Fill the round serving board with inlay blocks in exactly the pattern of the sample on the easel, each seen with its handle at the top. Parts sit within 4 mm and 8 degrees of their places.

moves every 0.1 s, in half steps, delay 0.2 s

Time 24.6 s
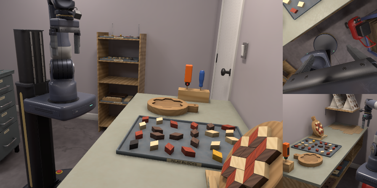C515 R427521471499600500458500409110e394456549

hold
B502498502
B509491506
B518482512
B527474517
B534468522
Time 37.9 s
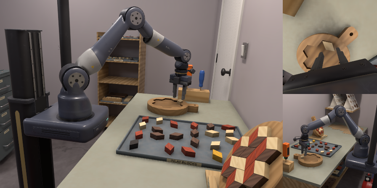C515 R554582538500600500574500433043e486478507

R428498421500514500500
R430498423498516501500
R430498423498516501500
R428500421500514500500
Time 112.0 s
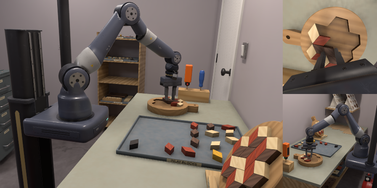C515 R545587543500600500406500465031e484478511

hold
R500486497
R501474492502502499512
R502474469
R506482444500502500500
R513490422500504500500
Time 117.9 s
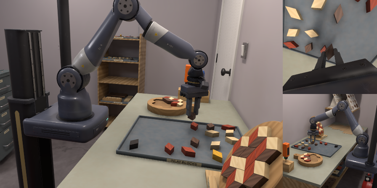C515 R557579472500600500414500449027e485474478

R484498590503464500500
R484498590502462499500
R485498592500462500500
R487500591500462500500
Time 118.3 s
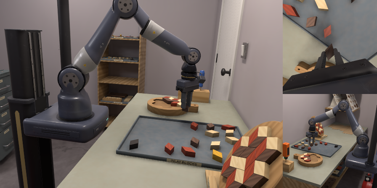C515 R554578492500600500431500427027e483472487

R487500591502462499500
R485502589502462499500
R485502582501462502500
R487504568501464502500
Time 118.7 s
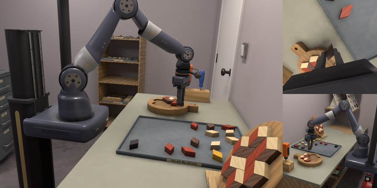C515 R552578510500600500452500412027e483472494

R491504553502468499500
R492504537502472499500
R495506524500482500500
R495506511500490500500
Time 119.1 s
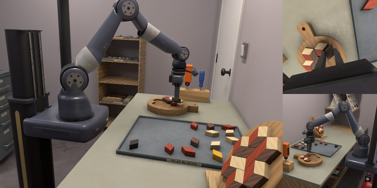C515 R550579524500600500476500403027e483474501

R497502502
hold
R499498498
hold
hold
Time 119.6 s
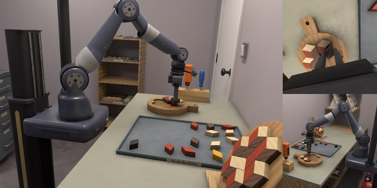C515 R550581527500600500483500402027e483475502

hold
hold
hold
R499498496
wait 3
R497502500
R499508498
R499514498
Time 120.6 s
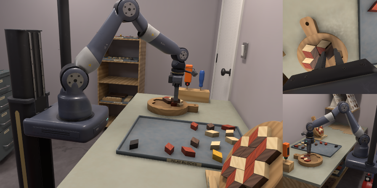C515 R550581527500600500483500402027e483475502

R499516498
R498514501
R501510502
R501512502
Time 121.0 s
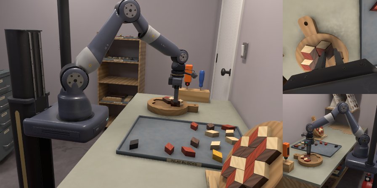C515 R550584527500600500483500402027e485476503

R500512500500500500510
R497508500500500500504
hold
hold
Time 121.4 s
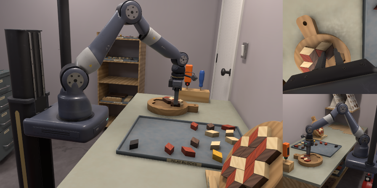C515 R551587527500600500482500402031e486477504

hold
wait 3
R499490498
R499480496502498499512
R501478484502490499500
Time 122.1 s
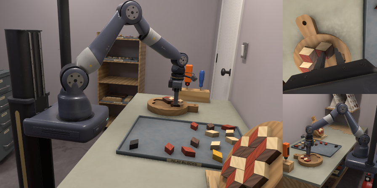C515 R550587527500600500483500402031e486477504

R505480469500482500500
R511484453500472500500
R514488441500466500500
R513494436500464500500
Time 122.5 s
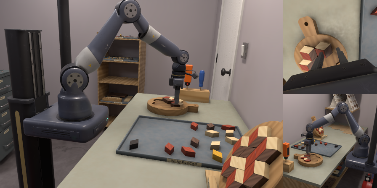C515 R552583523500600500492500400043e485475500

R515496435499462498500
R515496435499464498500
R515498432500464500500
R516498434500462500500
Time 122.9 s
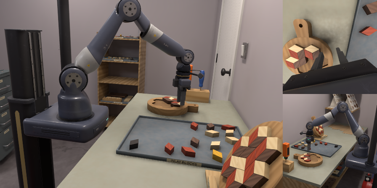C515 R555582509500600500520500402043e486475494

R515500435499462498500
R515500435499464498500
R515502435500464500500
R515506435500464500500
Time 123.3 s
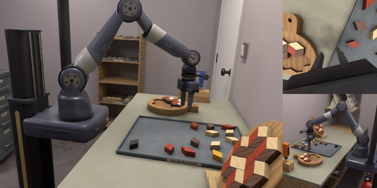C515 R558582497500600500544500410043e487475489

R513510436499464498500
R514512443499462498500
R512514455500464500500
R507518468500468500500
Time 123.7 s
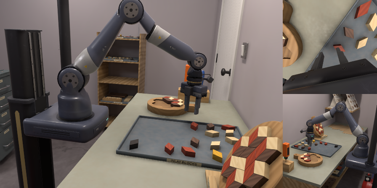C515 R562583481500600500570500428043e491478481

R504518478499474498500
R500514490499482498500
R498508497500490500500
R499502498500496500500
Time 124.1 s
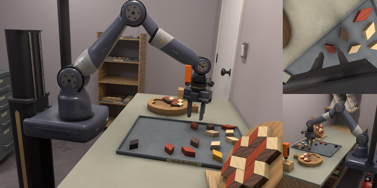C515 R563587475500600500583500444043e493480479

hold
hold
R497498500
hold
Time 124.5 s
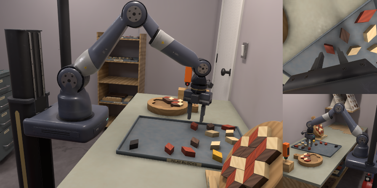C515 R563588474500600500585500448043e494481479

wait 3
R499514498
R499528498500498500500
R497528500
R497518500
R497508500
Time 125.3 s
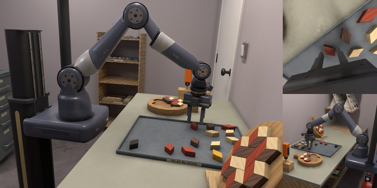C515 R563592474500600500586501449043e495482479

R497502500
hold
R499498498500500500460
R499498498500500500460
R497498500500500500461
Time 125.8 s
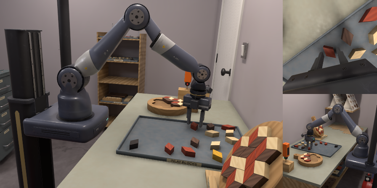C515 R563594475500600500586500449043e496483479

hold
hold
hold
hold
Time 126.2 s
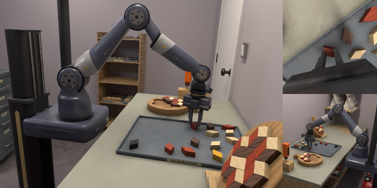C515 R563594475499600500586501449027e496483479

R499500498
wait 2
R499488498
R497476500499502498500
R498460501499510498500
R496450505500518500500
R489448525501528502500
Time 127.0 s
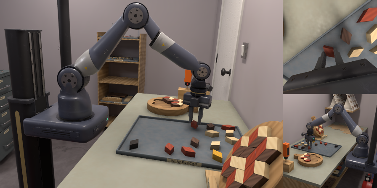C515 R563590475500600500584500446027e494481479

R481450548500534500500
R474462566500536500500
R469476574501536502500
R468488579501538502500
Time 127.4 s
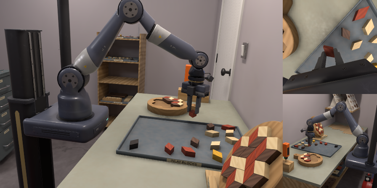C515 R560580484500600500569500428027e488475483

R468494579500538500500
R470496578502536499500
R470498578502536499500
R470498578501538502500
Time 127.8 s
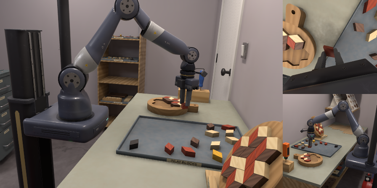C515 R554578502500600500546500411027e483473491

R468500579501538502500
R468500579500538500500
R471502575502536499500
R473502569503536500500
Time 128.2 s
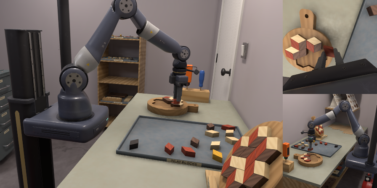C515 R549578517500600499522500403027e481472497

R476502559501536502500
R483504544500532500500
R487506534500526500500
R491506519500518500500
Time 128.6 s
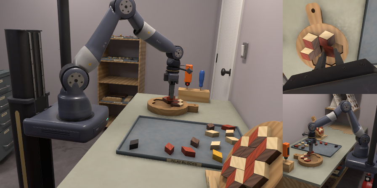C515 R544579532500600500495500400027e479472503

R494504509502512499500
R497502502
hold
hold
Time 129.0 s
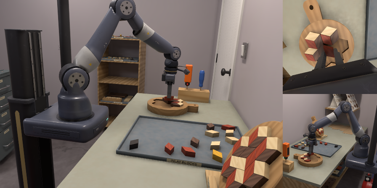C515 R542580536500600500483500402027e479473506

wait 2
R499504498
R499508498
R498514497
R498516497
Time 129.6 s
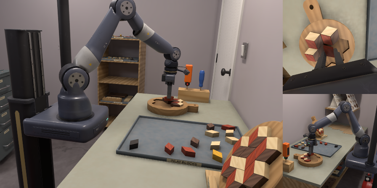C515 R543581536500600500483500401027e479473506

R500514497
R503510498
R503512498
R499512498500502500510
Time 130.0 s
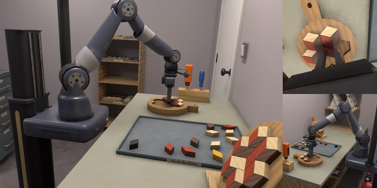C515 R543585536500600500483500401027e481475507

R499508498500502500504
R499502498500500500500
hold
hold
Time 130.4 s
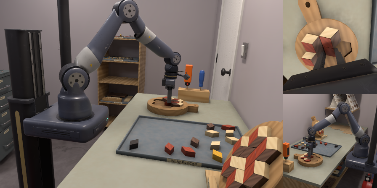C515 R543587536500600500482500402031e482475507

hold
R498484497
R503472490500500500512
R517474473500498500500
R532484452500496500500
R547490432500492500500
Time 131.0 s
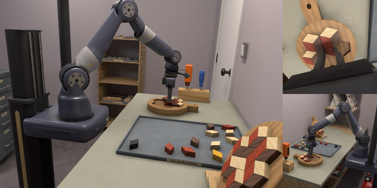C515 R544583535500600500483500402040e482474505

R556492417500492500500
R561496410500492500500
R562498408500490500500
R563498410499490498500
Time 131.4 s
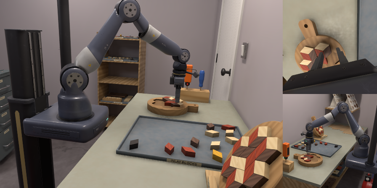C515 R555581519500600500488500401043e487477498

R563498410499492498500
R561498410500492500500
R562498408500492500500
R564500407499492498500
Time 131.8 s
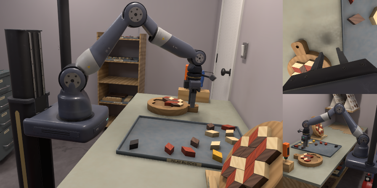C515 R569581499499600500495500400043e496483489

R562500408500492497500
R562502408500490497500
R562504408499490498500
R556510420499492498500
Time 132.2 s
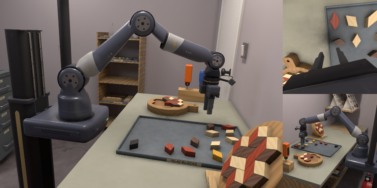C515 R581582481500600500500500400043e502490482

R545514433499492498500
R533518449500492500500
R523522466500494500500
R513520481499496498500
